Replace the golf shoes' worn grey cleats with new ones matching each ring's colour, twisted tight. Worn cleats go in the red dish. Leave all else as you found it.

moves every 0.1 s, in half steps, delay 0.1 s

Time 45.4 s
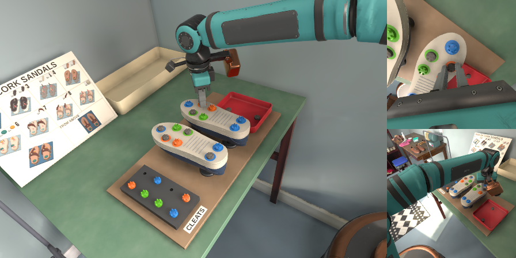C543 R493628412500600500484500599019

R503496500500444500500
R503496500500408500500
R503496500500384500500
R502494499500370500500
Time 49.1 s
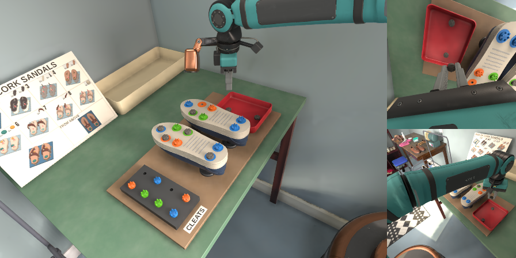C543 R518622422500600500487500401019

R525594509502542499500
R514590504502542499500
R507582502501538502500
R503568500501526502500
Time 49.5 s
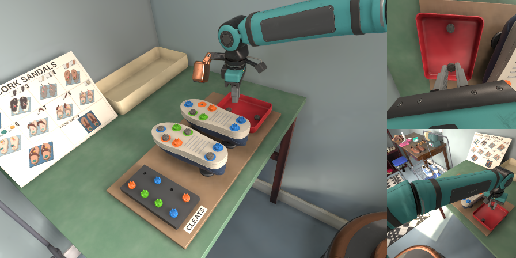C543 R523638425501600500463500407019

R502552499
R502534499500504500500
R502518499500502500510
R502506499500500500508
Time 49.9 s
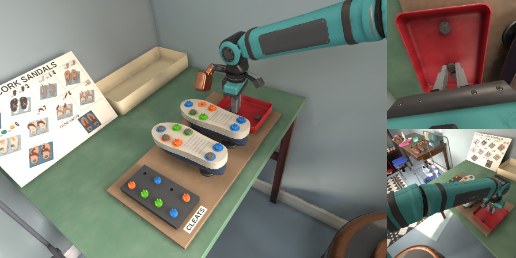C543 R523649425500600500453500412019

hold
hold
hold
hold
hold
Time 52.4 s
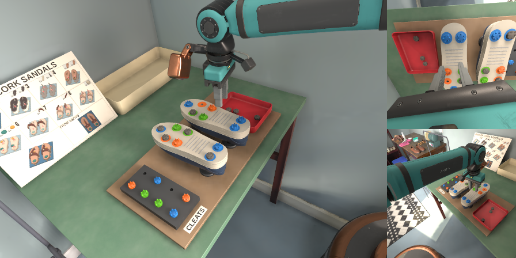C543 R507615392500600500457500410032

R443496374500496500500
R443502374498496501500
R443508374498496501500
R442514375498496501500
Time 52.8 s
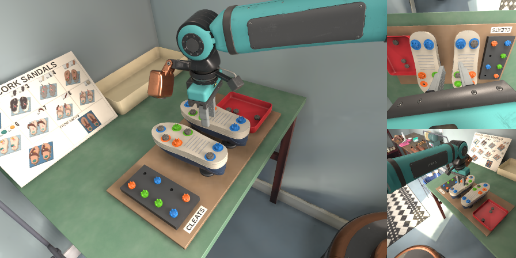C543 R496614368500600501460501408032

R443526377498496501500
R445536380498496501500
R449552387498496501500
R455568398498496501500
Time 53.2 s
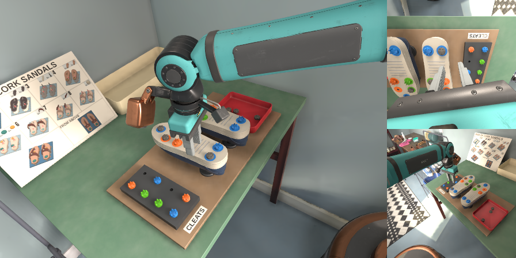C543 R487619350500600501462501408032

R462586417498496501500
R474594439
R486588463498498501500
R495574481
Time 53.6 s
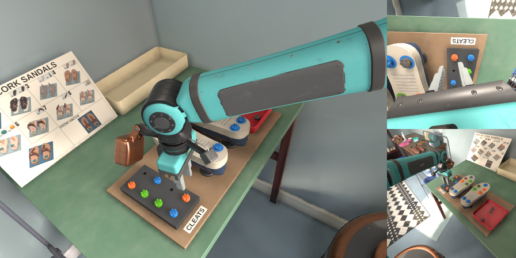C543 R481634336500600500464500407032

R498552491
R500532497
R502514499
hold
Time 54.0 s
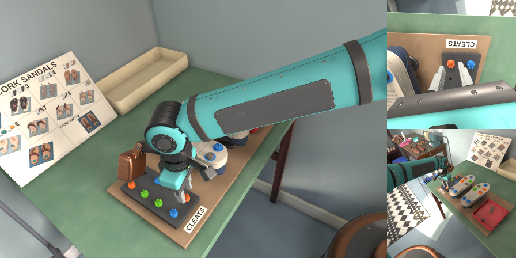C543 R480643334500600500464500407032

hold
hold
R503498500
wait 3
R503506500
R504516502
R504522502
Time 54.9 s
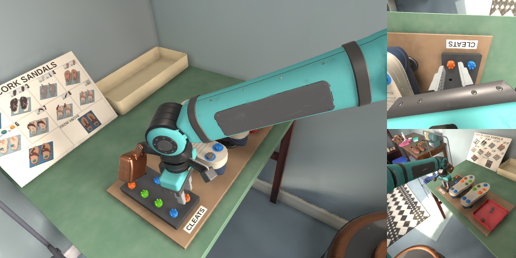C543 R480644335500600500464500407032

R503520500
hold
hold
hold
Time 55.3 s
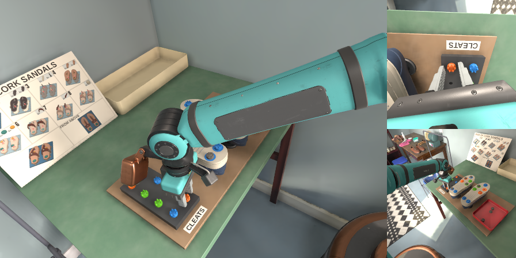C543 R480647335500600500464500407032

R503498500500500500468
hold
hold
hold
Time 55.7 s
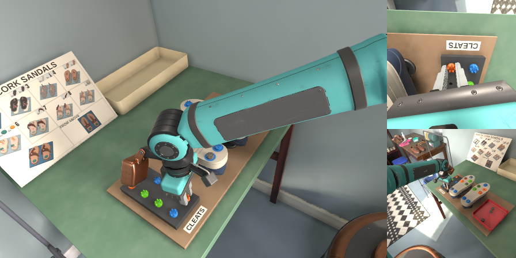C543 R480648335500600500464500407019

R503496500
R503484500
R503468500500498500500
R503444500500492500500
R504422505500484500500
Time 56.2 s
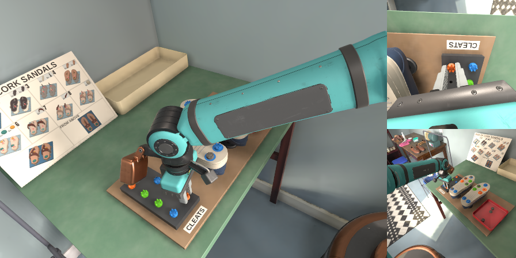C543 R480645335500600500465500406019

R505398519500478500500
R509384537500476500500
R514388566500476500500
R518406593500476500500
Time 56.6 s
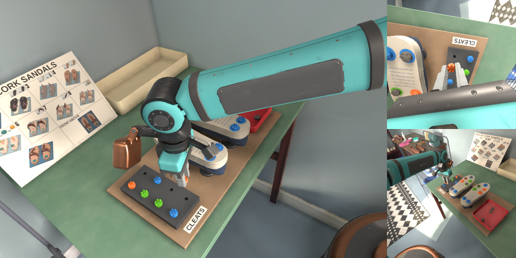C543 R481628338500600500476500403019

R521436616500476500500
R524462629500476500500
R526482638502476499500
R527492640502476499500
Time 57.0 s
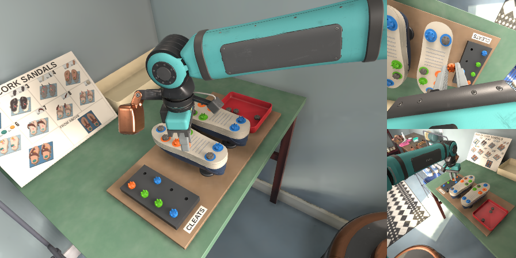C543 R484618358500600499491499400019

R528496641503476500500
R527498640501476502500
R527498640501476502500
R526502638502476499500
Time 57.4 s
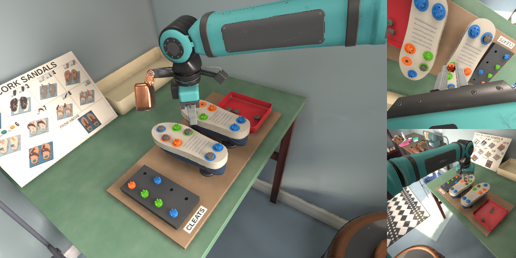C543 R488618382500600499505500400019

R525506634502476499500
R523510622502476499500
R520516599
R516522574
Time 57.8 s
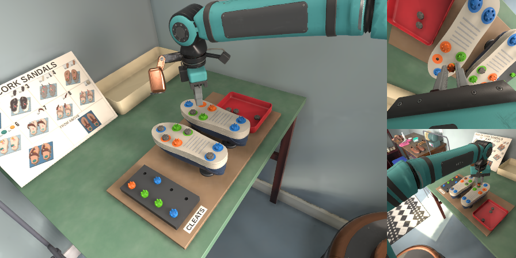C543 R492619404500600500519500402019

R509522544
R505520519
hold
R503504500
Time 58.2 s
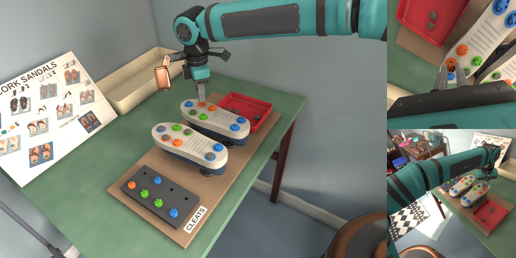C543 R493623411500600500521500402019

hold
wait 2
R504506499
R504512499
R504516499
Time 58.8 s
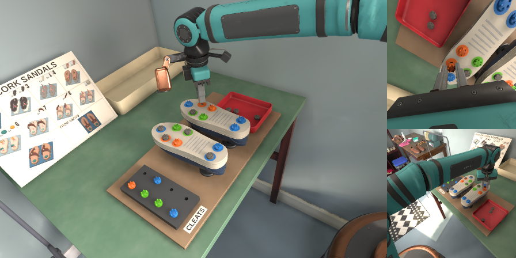C543 R493624412500600500521500402019

R502514499
R502512499
R502510499500506500500
R503506500500540500500
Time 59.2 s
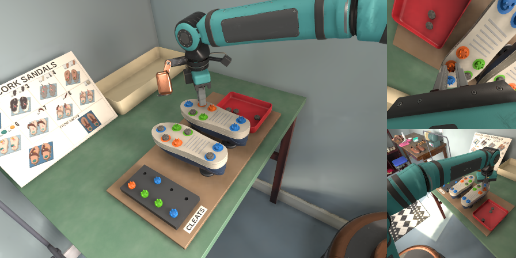C543 R493627411500600500521500402019

R503502500501580502500
R502500499501616502500
R502500499501632502500
R502500499500638500500
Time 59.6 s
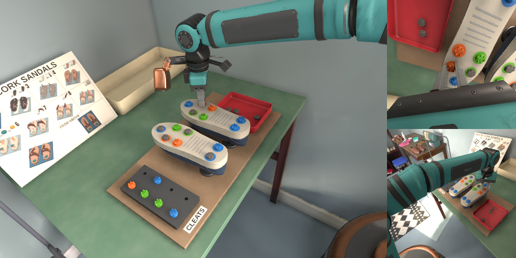C543 R493628411500600500484500401019

R502500499500640500500
R502500499500642500500
R502500499501642502500
R502500499500642500500
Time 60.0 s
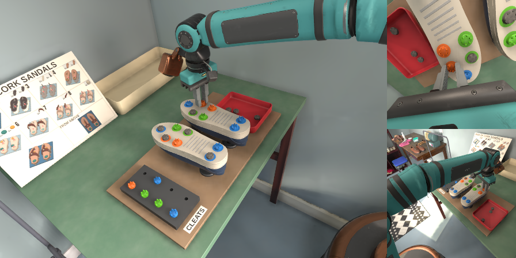C543 R493628411500600500417500444019

R502500499500640500500
R502500499500640500500
R502500499502640499500
R502500499500640500500
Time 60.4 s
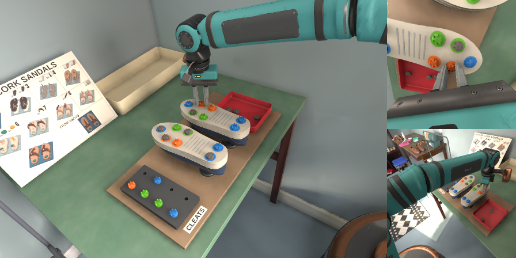C543 R493628412500600500406500534019

R502500499500638500500
R502500499500622500500
R502500499500602500500
R502500499500572500500
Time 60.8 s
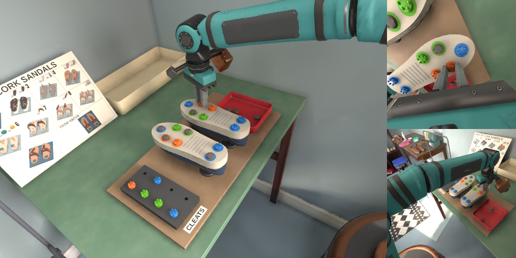C543 R493628412500600500450500586019

R502500499500548500500
R502500499500526500500
hold
hold
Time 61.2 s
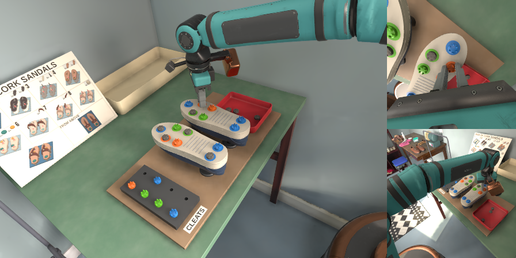C543 R493628411500600500482500598019

hold
hold
R502498499500502500510
R502496499500500500508
R502494499
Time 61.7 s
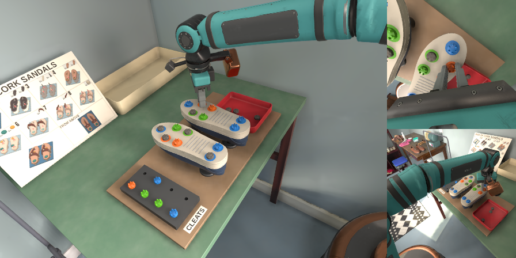C543 R493628411500600500483500599025

R503490500
R504478499
R502466496500500500505
R487462477500502500500
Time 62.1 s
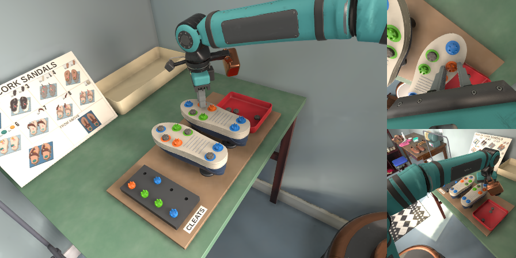C543 R493627411500600500483500599027

R471468457
R461482444500502500500
R462494446
R475504462
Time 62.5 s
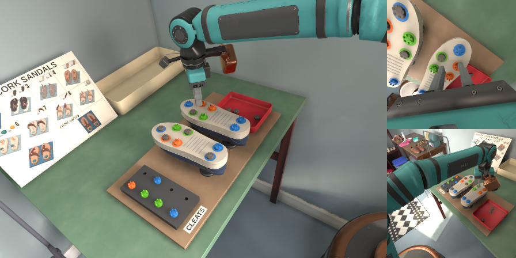C543 R489622406500600500484500599032

R487510480
hold
hold
hold
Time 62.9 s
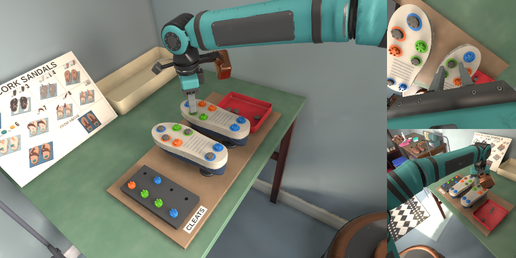C543 R486624401500600500484500599032

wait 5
R506508501
R506520501
R506524501
R503520500
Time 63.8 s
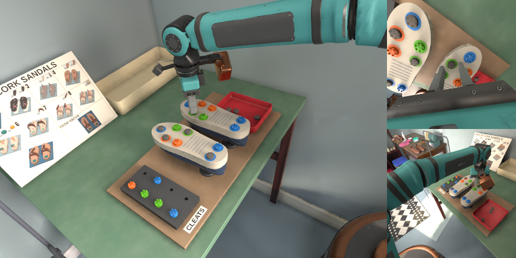C543 R486625401500600500484500599032

hold
hold
hold
R502498499500500500468
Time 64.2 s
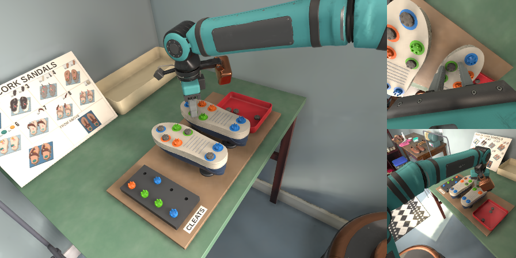C543 R486628401500600500484500599032

hold
hold
hold
R503498500500484500500
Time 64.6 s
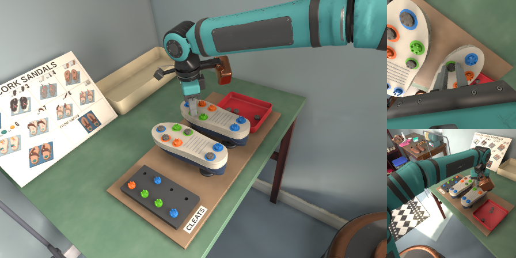C543 R486628401500600500484500599019

R503498500500458500500
R503496500500424500500
R503496500500396500500
R503496500500376500500
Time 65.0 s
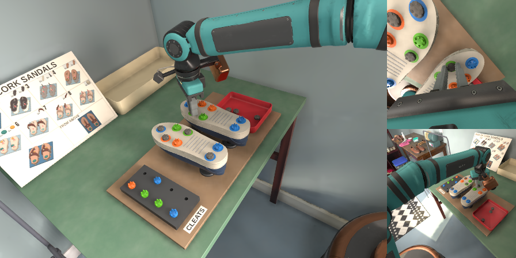C543 R486628401500600500450500587019

R502496499500368500500
R502496499500364500500
R502496499500364500500
R503494498498364501500
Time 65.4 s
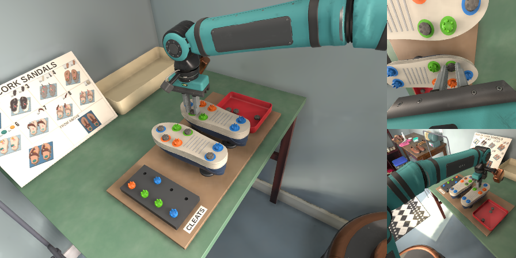C543 R486628401501600500403500526019

R504494499498364501500
R504494499498366501500
R504494499500366500500
R504494499500364500500
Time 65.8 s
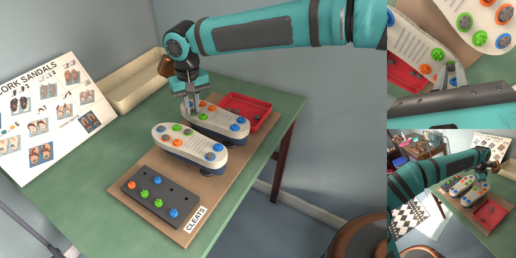C543 R486628401500600500409500458019

R504494499500364500500
R506494498499364498500
R506494498499364498500
R506492498499370498500
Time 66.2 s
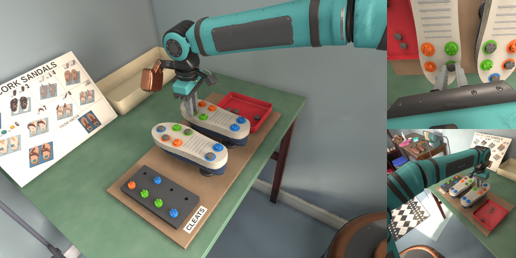C543 R486628401500600500467500406019

R506492501499382498500
R506492501499410498500
R506492501500446500500
hold
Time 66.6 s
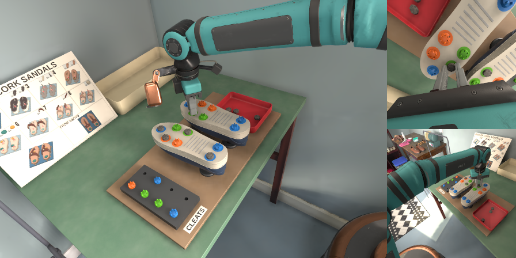C543 R486627401500600500531500405019

hold
hold
hold
hold
hold
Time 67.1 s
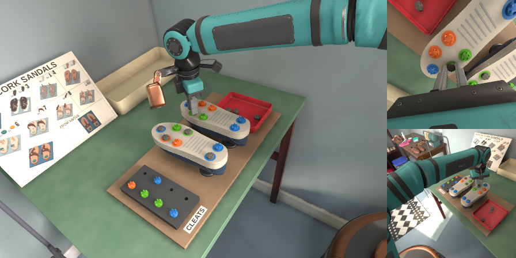C543 R486627401500600500536500407019

R503480500
R504464502500502500500
R517448515500510500500
R533446532500518500500
R558456556500526500500
